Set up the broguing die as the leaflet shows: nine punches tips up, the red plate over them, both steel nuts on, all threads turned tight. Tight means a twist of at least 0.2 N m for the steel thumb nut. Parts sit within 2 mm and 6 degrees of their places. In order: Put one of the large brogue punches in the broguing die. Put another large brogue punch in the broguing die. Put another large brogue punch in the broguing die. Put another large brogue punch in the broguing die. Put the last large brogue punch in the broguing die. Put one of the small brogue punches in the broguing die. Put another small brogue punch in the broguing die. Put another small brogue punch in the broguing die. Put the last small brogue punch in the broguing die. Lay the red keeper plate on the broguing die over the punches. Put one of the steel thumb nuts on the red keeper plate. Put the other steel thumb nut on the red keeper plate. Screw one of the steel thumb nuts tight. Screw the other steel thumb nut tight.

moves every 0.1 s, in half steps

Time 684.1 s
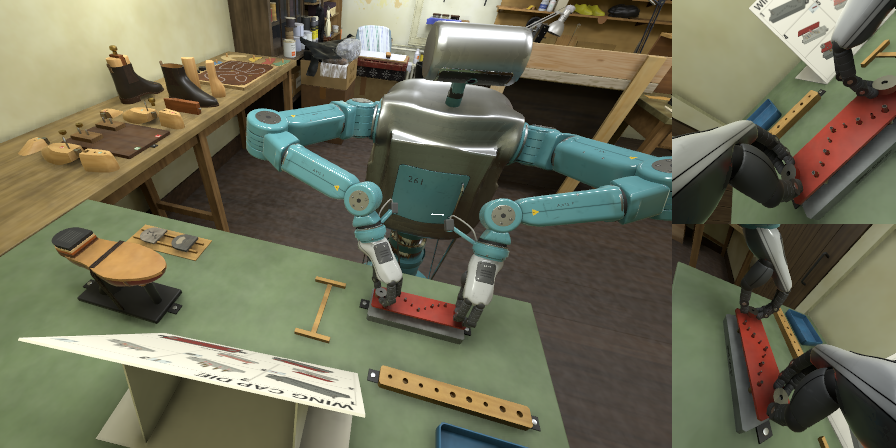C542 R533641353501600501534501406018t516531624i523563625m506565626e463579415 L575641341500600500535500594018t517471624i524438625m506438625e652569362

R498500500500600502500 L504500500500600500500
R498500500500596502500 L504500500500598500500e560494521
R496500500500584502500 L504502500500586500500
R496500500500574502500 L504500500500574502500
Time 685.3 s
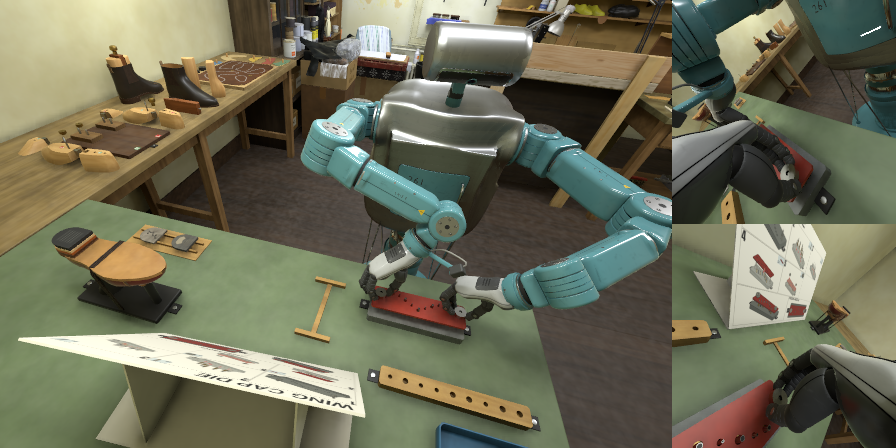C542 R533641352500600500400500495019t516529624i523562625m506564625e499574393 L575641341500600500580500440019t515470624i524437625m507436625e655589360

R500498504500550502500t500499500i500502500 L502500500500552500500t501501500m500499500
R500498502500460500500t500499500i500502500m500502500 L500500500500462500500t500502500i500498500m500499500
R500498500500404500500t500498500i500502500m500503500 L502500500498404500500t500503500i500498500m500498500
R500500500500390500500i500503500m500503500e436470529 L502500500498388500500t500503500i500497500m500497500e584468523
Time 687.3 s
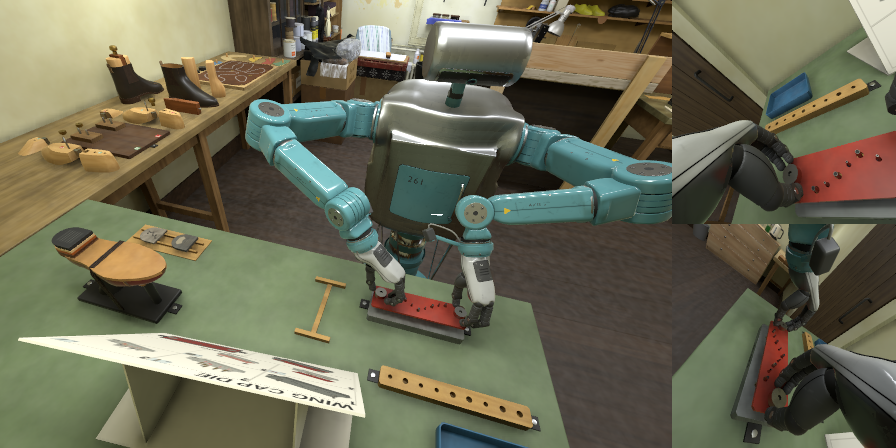C542 R533641352500600500583500444028t516525624i524568626m506569626e464574415 L576640341499600500471500596028t515475624i524432625m506431625e640571360

R500502502500420500500t500504501i500494500m500495500e508588479 L500502500500424498500t500496500i500504500m500505500
R500500500500404500500i500494500m500495500 L500500500500406500500
R500500500500390500500t500505500m500495500 L498500500500392500500t500496500i500505500m500505500e425514506
R500500500500386500500t500502499i500498499m500499499 L500500500500388500500t501499500i499500500m500501500e418490515
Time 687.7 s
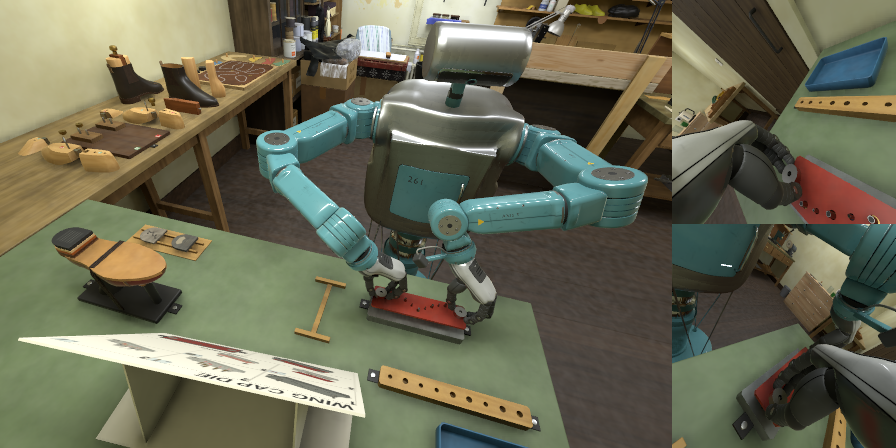C542 R533641352500600500599500511020t516529625i524563626m506564626e470588408 L575641341500600500416499555022t514473624i524436625m506437625e626574360

R500500500500412500500t500505498i500497498m500498498 L500500498500414500500t501495499i499501500m500501499e440482515
R500500500500456500500t499509497i499496498m500497498 L500498498500458500500t502492498i499502499m500502498
Rt499510497i499496499m500496499 Lt502490497i500503499m500503498
Li500503499
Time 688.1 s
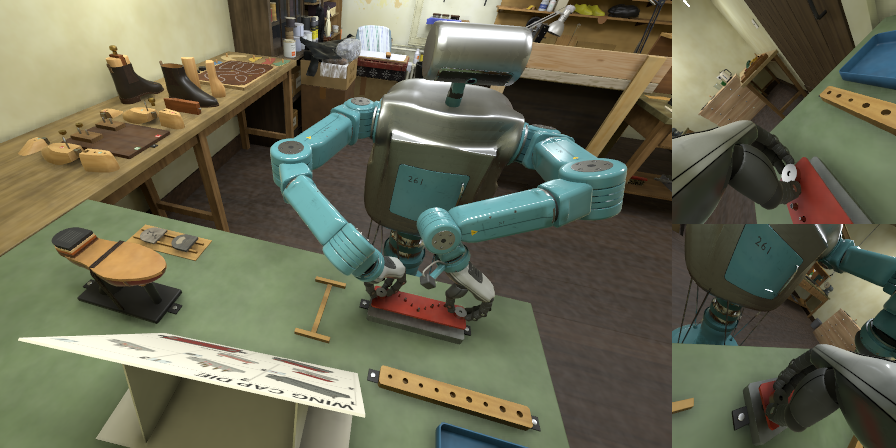C542 R532641353501600501592499540018t516530624i523562625m506564625e479590401 L575641341500600501404500529019t514471624i523437625m506438624e618572362

Ri500496499 Lt502490498i500503500m500503500
R502500500498512502500 L502500498498512500500i500504499
R500500498498552502500 L502500498498552500500
R500500498500592502500 L502500496500592500500m500503499
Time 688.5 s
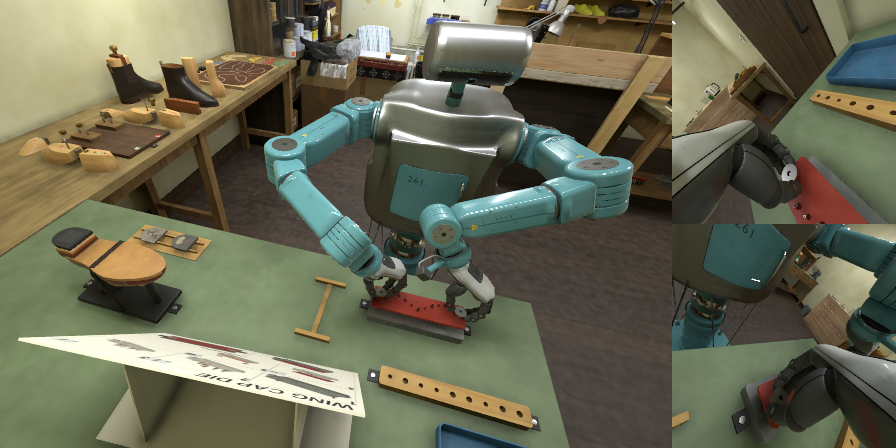C542 R532641353499600500599501516018t516530624i524562625m506564625e475589404 L575641341500600500413500550018t515471624i524437625m506439625e620571362

R500500498500610500500e429478563 L502500496500612500500e567468495
R500500498500610500500e441454558 L502500498500612500500i499503499m500502499
R498500498498596498500 L502500498500600500500
R498500498498582498500e481448526 L500500498500586500500
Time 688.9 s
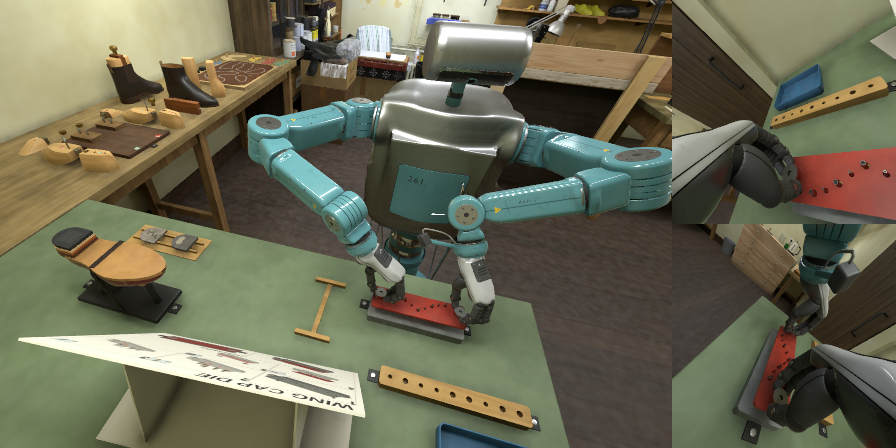C542 R533641353500600500584500446018t515530624i524562625m506564625e464582414 L576641341500600500469500595018t516471624i523437625m506439624e634565361

R498500498500576500500 L500500498500580500500
R498500500502578500500e500482504 L500500500500580500500t499490497e574494506
R498500500500580500500 L500500500500582500500
R498500498500582500500 L500500500500584500500e577498513
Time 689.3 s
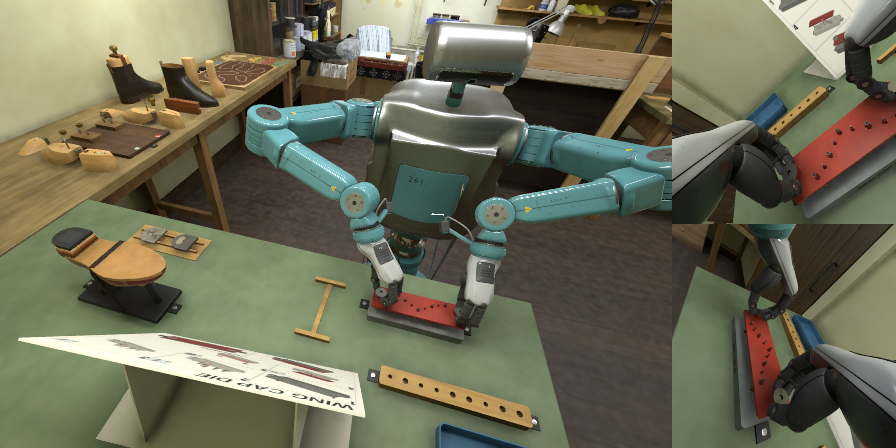C542 R533641353500600500543500410018t515531624i524562625m506565625e463577416 L575641341501600500524500597018t516470624i523436625m506439624e648564362

R498500498500592500500 L500500500500594502500
R498500498500600500500 L502500502500602500500
R498500498498592502500t501507498m500494498 L502500502500594500500t499492498e544486519
R496500500500574502500 L500500502500576502500
